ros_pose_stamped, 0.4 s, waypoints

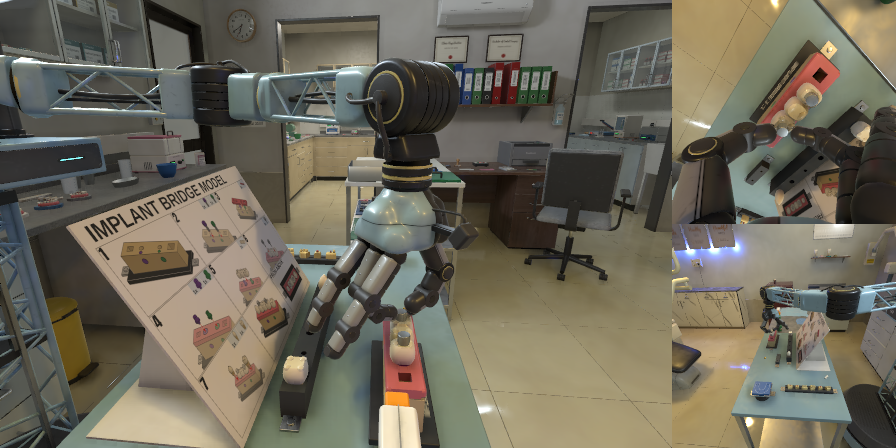R 898 -41 964, 0 0 -100, -74 -67 0, 16, tips 0 -21 158, 30 118 163, 0 18 160, -30 115 164. Camera 917 -481 1224, -23 93 -29, 97 23 -1
pose: {position: {x: 0.8981, y: -0.0406, z: 0.9639}, orientation: {x: 0.915, y: -0.403, z: 0.001, w: 0.000}}
gripper: {position: 0.0165}
thumb: {thumb_x: 0.0000, thumb_y: -0.0214, thumb_z: 0.1578}
index: {index_x: 0.0303, index_y: 0.1184, index_z: 0.1625}
middle: {middle_x: 0.0000, middle_y: 0.0184, middle_z: 0.1597}
ring: {ring_x: -0.0303, ring_y: 0.1154, ring_z: 0.1640}

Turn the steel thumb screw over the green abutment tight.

pose: {position: {x: 0.8981, y: -0.0405, z: 0.9619}, orientation: {x: 0.991, y: -0.137, z: 0.001, w: 0.001}}
gripper: {position: 0.0158}
thumb: {thumb_x: 0.0000, thumb_y: -0.0211, thumb_z: 0.1580}
index: {index_x: 0.0303, index_y: 0.1244, index_z: 0.1569}
middle: {middle_x: 0.0000, middle_y: 0.0184, middle_z: 0.1599}
ring: {ring_x: -0.0303, ring_y: 0.1245, ring_z: 0.1568}
